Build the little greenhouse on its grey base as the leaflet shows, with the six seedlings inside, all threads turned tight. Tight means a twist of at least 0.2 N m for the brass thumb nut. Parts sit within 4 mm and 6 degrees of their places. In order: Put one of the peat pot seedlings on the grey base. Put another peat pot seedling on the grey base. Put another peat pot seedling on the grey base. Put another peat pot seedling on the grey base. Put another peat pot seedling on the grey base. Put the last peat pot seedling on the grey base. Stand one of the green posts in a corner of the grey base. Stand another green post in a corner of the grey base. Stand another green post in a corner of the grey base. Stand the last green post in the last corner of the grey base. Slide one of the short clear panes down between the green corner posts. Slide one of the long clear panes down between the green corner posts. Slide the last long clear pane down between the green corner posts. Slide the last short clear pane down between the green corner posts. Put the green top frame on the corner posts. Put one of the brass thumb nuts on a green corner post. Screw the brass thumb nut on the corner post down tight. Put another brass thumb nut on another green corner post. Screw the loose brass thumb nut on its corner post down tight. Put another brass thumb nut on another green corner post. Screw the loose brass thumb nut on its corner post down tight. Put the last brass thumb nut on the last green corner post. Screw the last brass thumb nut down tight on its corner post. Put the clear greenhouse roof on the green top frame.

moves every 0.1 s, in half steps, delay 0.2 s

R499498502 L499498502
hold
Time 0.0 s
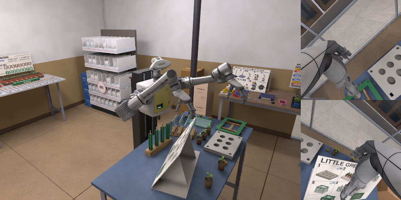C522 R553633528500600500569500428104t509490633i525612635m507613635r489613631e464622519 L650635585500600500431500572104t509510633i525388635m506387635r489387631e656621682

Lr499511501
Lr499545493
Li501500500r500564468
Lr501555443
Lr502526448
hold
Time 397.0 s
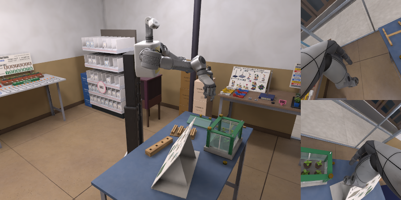C522 R593615551500600499549500413021t514524634i517577636m507547580r489543571e497548537 L635646707500600500405500532022t514478634i517425635m506453579r489456571e585615796

R489456517501444498500 L496576396498514499500t501480496i502520495m500500497r500500497
R490460515501448498500 L494580400498514499500t500500501i499498500m499500500r500499500
R491472513503458499500 L495586405498512499500t499506501r500500501
R494488511503468499500 L497594410498512499500m500500502r500500502e496536421
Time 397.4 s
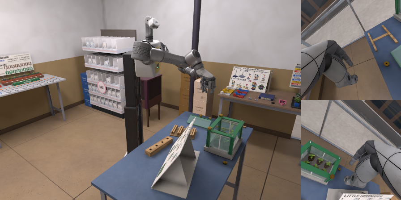C522 R590605554500600499581500441021t514524634i517577636m507547580r489543571e485538540 L633662683500600501409499542005t516465632i518437633m507453578r489457569e588625776

R496498507501480498500 L498600422498510499500e490532429
L498604440496508498500e480534440
L498594461
R495498504500500500500 L499574484496502500500
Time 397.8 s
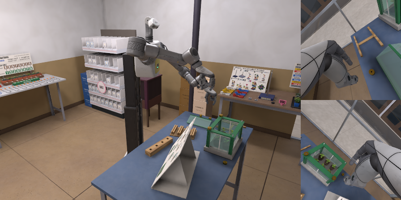C522 R590603556500600500591500459021t514524634i517577636m507547580r489543571e481535541 L633682663500600502414499550021t514475634i516423635m507453580r489457571e586632760

L500546500
R498498504 L499522506498500499500
hold
hold
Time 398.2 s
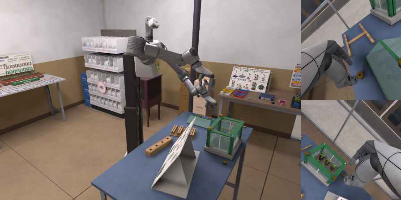C522 R590603556500600500591500459021t514524634i517577636m507547580r489543571e481535541 L632696659500600500415500552021t514475634i516423635m507453580r489457571e582636756

hold
hold
hold
R498496508
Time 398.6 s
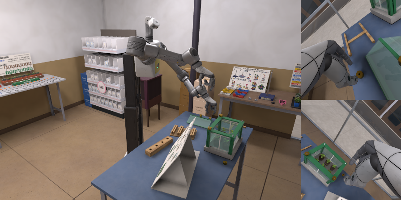C522 R590603555500600500591500459021t514524634i517577636m507547580r489543571e481535541 L633696659500600500415500552021t514475634i516423635m507453580r489457571e582636756

hold
hold
hold
L499524502500498500500
L498550504
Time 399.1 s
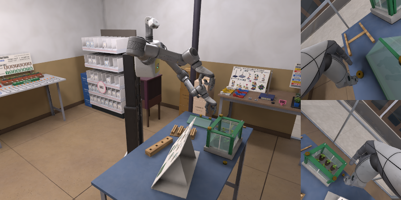C522 R590603556500600500591500459021t514524634i517577636m507547580r489543571e481535541 L633696659500600500415500552021t514475634i516423635m507453580r489457571e582636756

L500558504500496500500
L498550504e486512484
L498528504
L499508502
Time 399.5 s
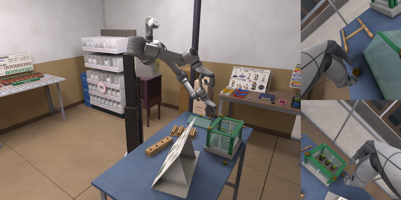C522 R590603556500600500591500459021t514524634i517577636m507547580r489543571e481535541 L633707659499600500413499550021t514475634i516423635m507453580r489457571e579640753

hold
hold
Lt500497500i500502500
Lt501496500i500504500
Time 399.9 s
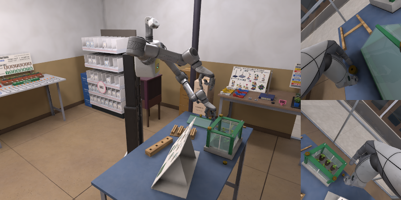C522 R590603556500600500591500459021t514524634i517577636m507547580r489543571e481535541 L633709659500600500413500550021t514475634i516423635m507453580r489457571e578640753

Lt501496500
Lt500496500i500504500
Li500504500
Lt500497500i500504500
Lt500497500i500504500
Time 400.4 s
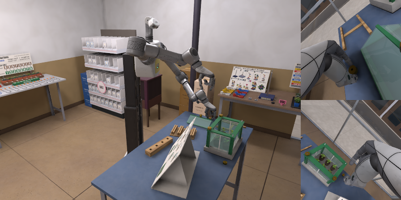C522 R590603556500600500591500459021t514524634i517577636m507547580r489543571e481535541 L633709659500600500413500550015t515471634i516426635m507453580r489457571e578640753

Lt500497500i500505500
Lt500497500i500505500
Lt501497500i501506500
Lt500498500i501504499
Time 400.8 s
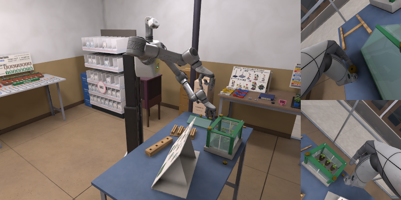C522 R590603556500600500591500459021t514524634i517577636m507547580r489543571e481535541 L633709659500600500413500550011t515468634i516429636m507453580r489457571e578640753

Lt500493498i501509497m500500498r500500498
Lt501487496i502513495m500500496r500500497
Lt501486496i502513496r500500497
Lt501485496i502513496m500500497r500500497
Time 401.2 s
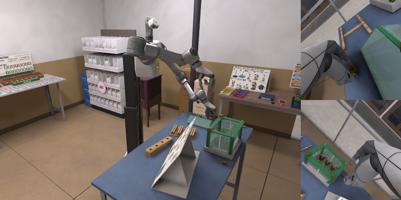C522 R590603556500600500591500459021t514524634i517577636m507547580r489543571e481535541 L633709659500600500413500550009t516467634i516432635m507453577r489456569e578640753

Lt501486496m500500497r500500497
Lt501486496m500500497r500500497
Lt501486496m500500497r500500497
Lt501486496m500500497r500499497
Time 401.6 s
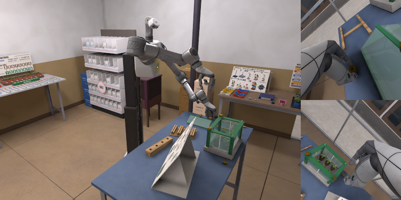C522 R590603556500600500591500459021t514524634i517577636m507547580r489543571e481535541 L633709659500600500413500550008t516467634i516432635m507453574r489456565e578640753

Lt501486496m500500497r500499497
L499494502t501486496m500500497r500499497
L499474502t501486496m500500497r500499498
L499450502t501486496m500499498
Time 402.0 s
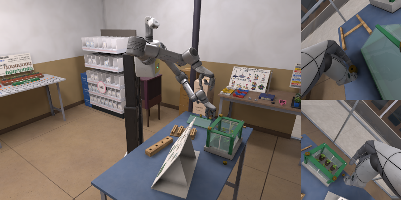C522 R590603556500600500591500459021t514524634i517577636m507547580r489543571e481535541 L633708659500600500413500550008t516467634i516432635m507453570r489455562e578640753

L499422502t501486496m500499498r500498499
L498398504t501486496e533470519
L498384504t501486496e541462517
L499380502t501486496e542458511
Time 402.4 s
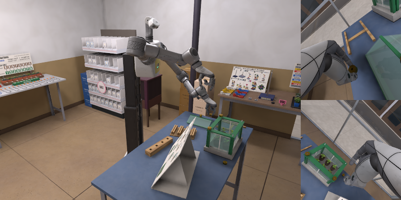C522 R590603556500600500591500459021t514524634i517577636m507547580r489543571e481535541 L633690659500600500413500550009t516467634i516432635m507452568r489453560e583636757

L499378502t501486496e540458505
L499376502t501486496e540456501
L499376502t501486496e543452495
L499378502t501486496e542450493
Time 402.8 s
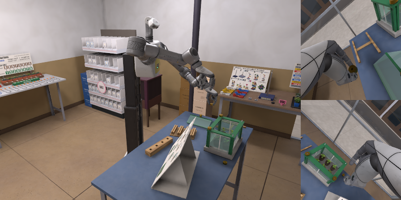C522 R590603556500600500591500459021t514524634i517577636m507547580r489543571e481535541 L633664659500600500413501550009t516467634i516432635m507452568r489453560e591628759

L498384504t501486496e540450489
L498394504t501486496e534452486
L499416502e527462487
L499442502e520472488
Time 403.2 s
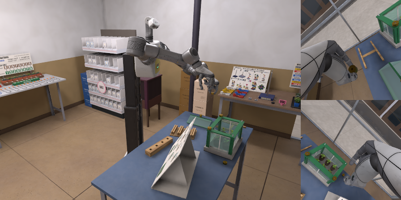C522 R590603556500600500591500459021t514524634i517577636m507547580r489543571e481535541 L633641659500600500413501550009t516467634i516432635m507452568r489453560e599618758

L499470502e511484492
Le505494496
L498496504
hold
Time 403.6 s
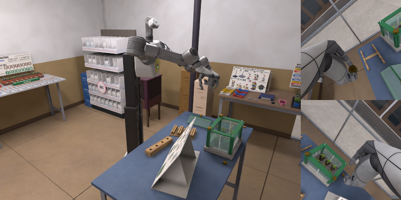C522 R590603556500600500591500459021t514524634i517577636m507547580r489543571e481535541 L633636659500600500413500550009t516467634i516432635m507452568r489453560e601614756

hold
hold
B500499497
B499497488
B498494475
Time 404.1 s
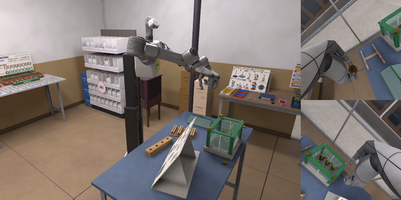C522 R589603556500600500591500459021t514524634i517577636m507547580r489543571e481535541 L633635659500600500414500550009t516467634i516432635m507452568r489453560e601614756

B497491463
B495489452
B494486441
B494484433
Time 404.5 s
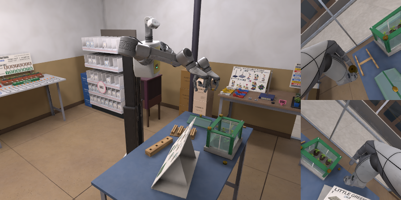C522 R572603543500600500586500449021t514524634i517577636m507547580r489543571e462535540 L626636641500600500419500559009t516467634i516432635m507452568r489453560e605614740

R496498503 B493483428
B492483426
B492483424
B493483426
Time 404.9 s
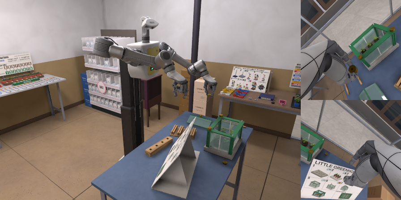C522 R533603521500600500574500432021t514524634i517577636m507547580r489543571e425535542 L607636605500600500434500575009t516467634i516432635m507452568r489453560e607614708

B494484430
B494485437
B495487445
L500498504 B496490456
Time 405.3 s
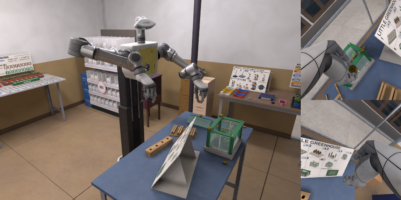C522 R487603508500600500556500417021t514524634i517577636m507547580r489543571e390535552 L578635574500600501453500588009t516467634i516432635m507452568r489453560e603614676

B497493467
L503498506497500501500 B498495480
B500498491
B502499491
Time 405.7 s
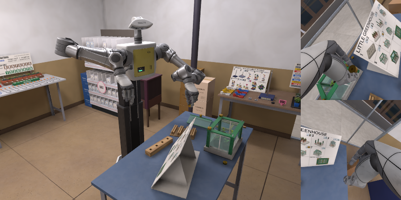C522 R469603507500600500549500413021t514524634i517577636m507547580r489543571e374535559 L565635564500600500461500592009t516467634i516432635m507452568r489453560e598614661

B506497480
B509495467
L493498496 B512493455
B515492444
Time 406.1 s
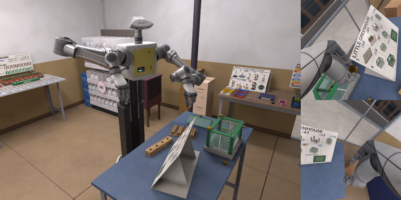C522 R461603505500600499544500410021t514524634i517577636m507547580r489543571e367535563 L560635556500600499466501594009t516467634i516432635m507452568r489453560e597614651

B518490435
B519489429
Lt502485496i502512497 B520489426
B520489425
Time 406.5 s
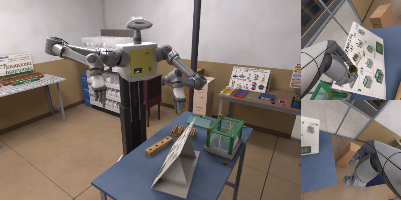C522 R424603501500600500523500403021t514524634i517577636m507547580r489543571e348535576 L532636529500600500487500599009t516467634i516432635m507452568r489453560e591614618

B520488425
Lt502487496i502514496 B519489429
B517490436
B514491444
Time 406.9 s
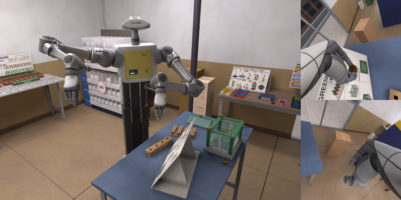C522 R387603505500600500501500400021t514524634i517577636m507547580r489543571e330535596 L499636510500600500509500600008t516466634i516431636m507452568r489453560e576614583

B512493454
B509495466
B506497479
hold
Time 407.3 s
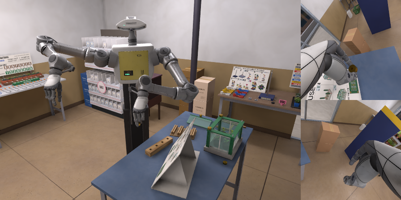C522 R368603511500600500489500401021t514524634i517577636m507547580r489543571e321535610 L479635502500600500521500598008t516466634i516431636m507452568r489453560e562614563

hold
hold
hold
hold
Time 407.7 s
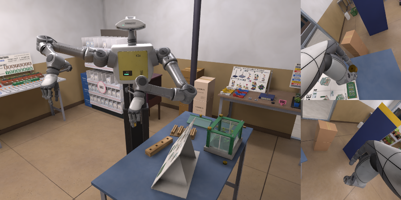C522 R366603512500600500488500401021t514524634i517577636m507547580r489543571e320535612 L478635502500600500522500598008t516466634i516431636m507452568r489453560e561614561

hold
hold
hold
hold
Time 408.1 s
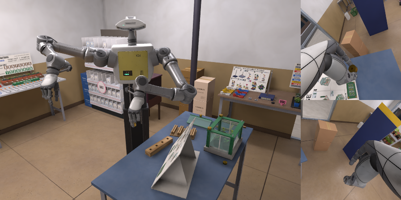C522 R366603512500600500488500401021t514524634i517577636m507547580r489543571e320535611 L477635501500600500522500598008t516466634i516431636m507452568r489453560e561614561

L517478507500496500500
L534460509500490500500
L564460515500482500500
L595470525500474500500
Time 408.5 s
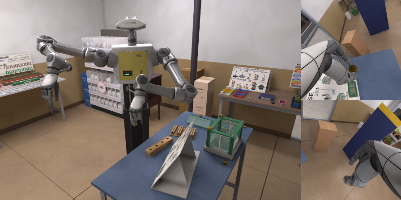C522 R366603512500600500488500401021t514524634i517577636m507547580r489543571e320535611 L482630502499600499517501599008t516466634i516431636m507452568r489453560e563613561

L618482530500466500500
L629492534500464500500e572502549
L631498535503462499500e575500555
L630502536503462499500
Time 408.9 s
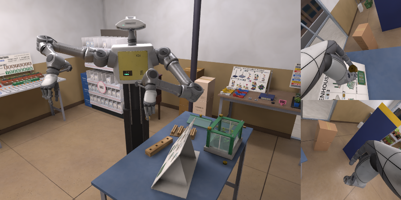C522 R366603512500600500488500401021t514524634i517577636m507547580r489543571e320535611 L504627508499600499496501600008t516466634i516431636m507452568r489453560e577614570

L629508538501462498500
L629512538501462498500
L630512541501462498500e562496575
L629512543501460498500e559492576
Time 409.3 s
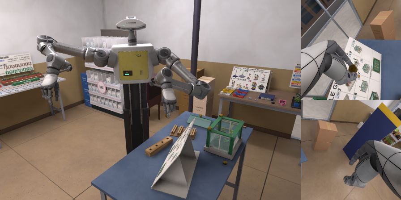C522 R366603512500600500488500401021t514524634i517577636m507547580r489543571e320535611 L535629516499600499465500594008t516466634i516431636m507452568r489453560e592615585

L629512543501460498500e554490578
L628514544503462499500e550488582
L627514546503462499500e544486584
L626514548501462498500e540484584
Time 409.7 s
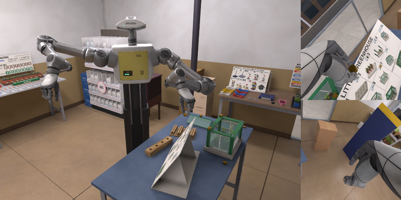C522 R366603512500600500488500401021t514524634i517577636m507547580r489543571e320535611 L562632525498600500440499580008t516466634i516431636m507452568r489453560e604613603

L625514550502462496500e536482582
L625514550502460496500e530480577
L624514551501460498500
L623514553501462498500
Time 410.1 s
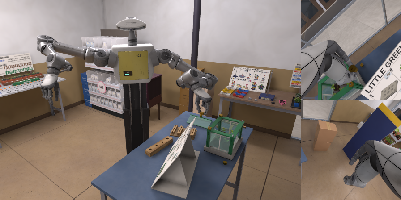C522 R366603512500600500488500401021t514524634i517577636m507547580r489543571e320535611 L586634534499600500422499562008t516466634i516431636m507452568r489453560e613609622

L624514556501462498500
L624514556499460497500
L622516557499460497500e509482557
L621516559501462498500
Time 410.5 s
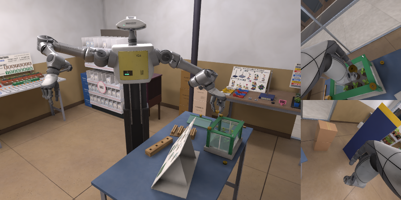C522 R366603512500600500488500401021t514524634i517577636m507547580r489543571e320535611 L616638546499600499406499534008t516466634i516431636m507452568r489453560e616606638

L620520560501462498500
L617524561502462496500
L615530560502462496500
L611536560501464498500e498500521
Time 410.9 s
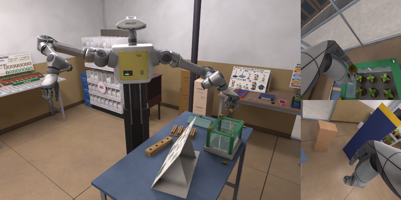C522 R366603512500600500488500401021t514524634i517577636m507547580r489543571e320535611 L638642557499600500401499510008t516466634i516431636m507452568r489453560e616604648

L596546555501468498500e496504516
L575552546499474497500e494512508
L546554529499484497500
L519546515
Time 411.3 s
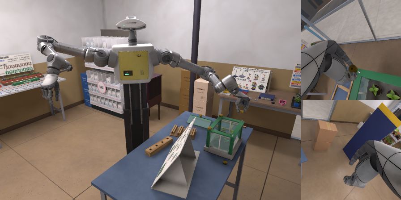C522 R367603512500600500488500401021t514524634i517577636m507547580r489543571e320535611 L659651567498600500401498487008t516466634i516431636m507452568r489453560e615605652

L503528506501498498500
hold
L499500502t501488496i502515496
Lt501488496
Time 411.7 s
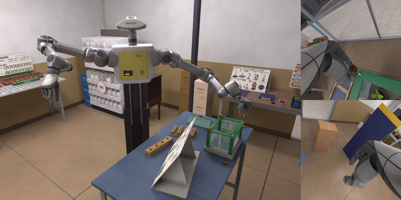C522 R367603512500600500488500401021t514524634i517577636m507547580r489543571e320535611 L662658569499600500401499484008t516466634i516431636m507452568r489453560e614608652

Lt501487496
L498502504499500497500
L496506503
L496508503499500497500
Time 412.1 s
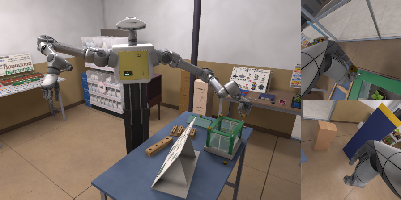C522 R367603512500600500488500401021t514524634i517577636m507547580r489543571e320535611 L662659569500600500401500484008t516466634i516431636m507452568r489453560e614608652

L497508501500500496500t501487496i502514496
L497508501t501487496
L496508503499500497500t501487496
L496508503497500496500t501487496
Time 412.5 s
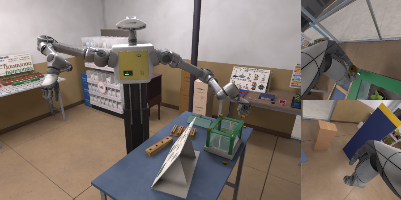C522 R367603512500600500488500401021t514524634i517577636m507547580r489543571e320535611 L661661569502600500401502484009t516466634i516431636m507452568r489453560e613609652

L496508503t501487496
L496508503t501487496
L499508502501500498500t501487496
L499508502t501487496
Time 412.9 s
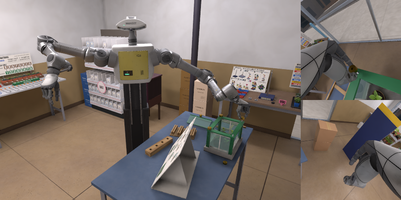C522 R367603512500600500488500401021t514524634i517577636m507547580r489543571e320535611 L661663569504600499401504484008t516466634i516431636m507452568r489453560e612611653

L499508502t501487496
L499508502t501487496
L499508502t501487496
L499508502t501487496
